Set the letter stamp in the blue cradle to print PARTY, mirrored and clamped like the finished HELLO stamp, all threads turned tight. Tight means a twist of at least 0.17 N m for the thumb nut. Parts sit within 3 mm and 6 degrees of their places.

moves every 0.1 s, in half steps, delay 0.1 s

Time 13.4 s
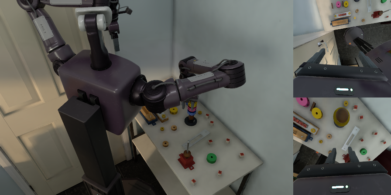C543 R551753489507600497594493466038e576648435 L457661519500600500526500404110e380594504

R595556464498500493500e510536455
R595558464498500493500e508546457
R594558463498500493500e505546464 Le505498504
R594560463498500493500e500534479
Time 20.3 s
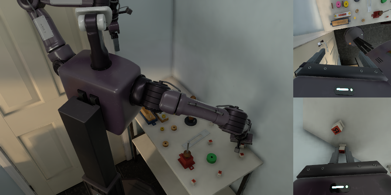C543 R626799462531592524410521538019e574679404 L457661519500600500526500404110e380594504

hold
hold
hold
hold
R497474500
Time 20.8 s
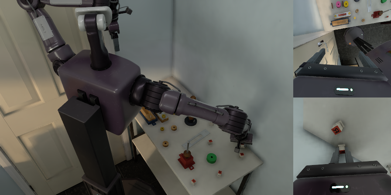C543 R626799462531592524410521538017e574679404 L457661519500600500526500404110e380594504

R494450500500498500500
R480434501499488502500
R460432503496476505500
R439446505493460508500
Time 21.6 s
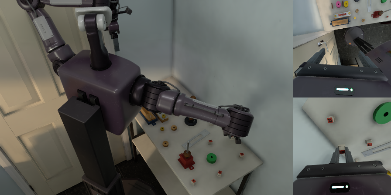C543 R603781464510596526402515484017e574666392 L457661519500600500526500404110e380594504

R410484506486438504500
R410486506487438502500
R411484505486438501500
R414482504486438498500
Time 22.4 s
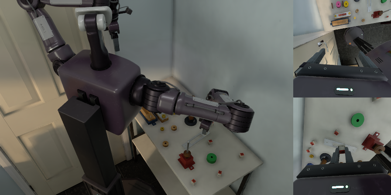C543 R568773467496600507453504412017e575666397 L457661519500600500526500404110e380594504

R434468503491450492500
R451476502494462495500
R466484502495476496500
R483492501498488499500
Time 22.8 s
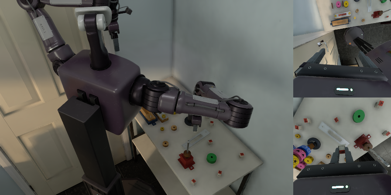C543 R555767467499600500486500401017e577667403 L456661519500600500526500404110e380594504

R494496500
hold
hold
B500500501
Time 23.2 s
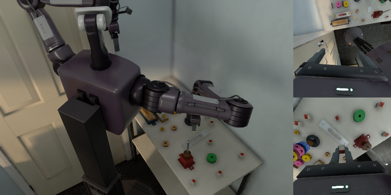C543 R554766468499600500489500401017e577668404 L457661519500600500526500404110e380594504

B499503509
B498508525
B496513542
R490496502500500497500 B495517554
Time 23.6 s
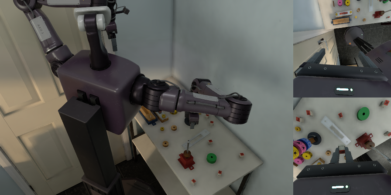C543 R551767473499600500494500400017e576668408 L451661519499600500531500405110e376594502

B494520561
B494521564
B495519560
B496516551
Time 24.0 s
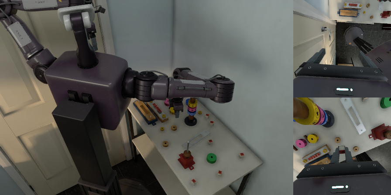C543 R528766497500600500515500401017e567668441 L420661521500600500550500414110e351594487

B497511538
B498506522
hold
hold
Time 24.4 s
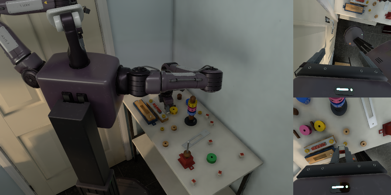C543 R520766503500600500523500403017e563668451 L410661519500600500557500418110e344594480

hold
hold
hold
hold
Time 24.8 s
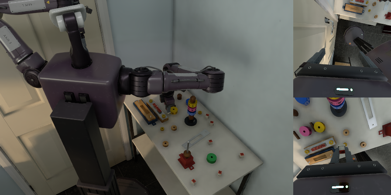C543 R521767503500600500522500402017e563668450 L412661519500600500557500418110e344594480

R488500505499486502500
R479502511499472504500
R472504520498456509500
R463508527496444510500
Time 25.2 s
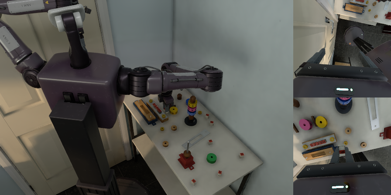C543 R518767505498600499536500407017e563668453 L412661519500600500557500418110e344594480

R457510528495438509500
R455510527492436509500
R455510527491434508500
R458512527492434506500e464510578
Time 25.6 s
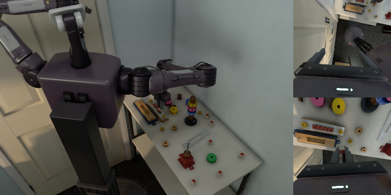C543 R509770512492599491575500434017e559672464 L412661519500600500557500418110e344594480

R459514525490436505500e456504584
R461516527489436504500e447492591
R461518527489436504500e437482593
R462520528487436502500e424476593
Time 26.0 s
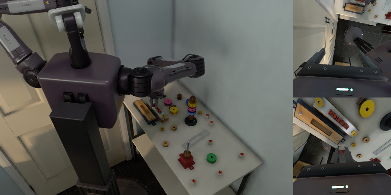C543 R500773518496598479598500479017e550673482 L412661519500600500557500418110e344594480

R462526528489434501500e412490588
R465530528490436499500e409506574
R468530525490442496500e408512560
R473528522493450496500
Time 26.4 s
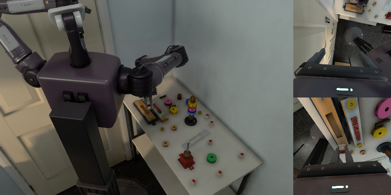C543 R491780526510595470595500532017e527671504 L411661519500600500557500418110e344594480

R483528514496464499500
R492528506498480499500
R497518500
hold
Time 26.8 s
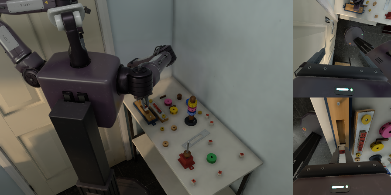C543 R489786528517594470587500549017e518674508 L411661519500600500557500418110e344594480

hold
R500498497500500500500
R501498498
R505498494
R509500489
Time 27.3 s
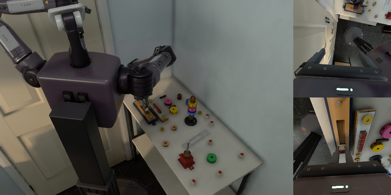C543 R489786528517594470587500549017e517674508 L411661519500600500557500418110e344594480

R508500491
hold
hold
hold
